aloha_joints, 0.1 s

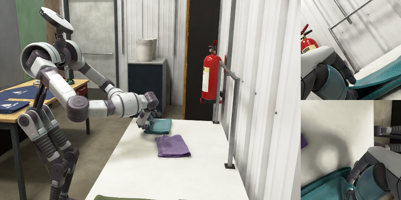R joints 77 35 -60 81 -85 88 -1, 742 -83 854, 24 75 -62, -81 -20 -55, 13, tips 21 41 153, 30 72 153, 6 77 154. L joints 55 44 -68 111 -37 -61 91, 739 126 851, 70 0 -71, -71 0 -70, 14, tips 21 -41 153, 30 -75 155, 6 -76 154. Torso joints 486. Base. Camera 986 -1808 1502, -13 96 -26, 99 13 0
[0.963, 0.766, -1.185, 1.945, -0.640, -1.064, 1.590, 0.12, 0.021, -0.041, 0.153, 0.030, -0.075, 0.155, 0.006, -0.076, 0.154, 1.339, 0.603, -1.052, 1.406, -1.492, 1.544, -0.011, 0.11, 0.021, 0.041, 0.153, 0.030, 0.072, 0.153, 0.006, 0.077, 0.154, 0.486, 0.000, 0.000, 0.000]

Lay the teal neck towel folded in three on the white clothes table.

[0.962, 0.765, -1.184, 1.945, -0.642, -1.065, 1.592, 0.21, 0.021, -0.035, 0.153, 0.030, -0.081, 0.155, 0.006, -0.080, 0.155, 1.339, 0.604, -1.052, 1.408, -1.494, 1.543, -0.009, 0.24, 0.022, 0.034, 0.153, 0.030, 0.082, 0.154, 0.006, 0.081, 0.155, 0.486, 0.000, 0.000, 0.000]
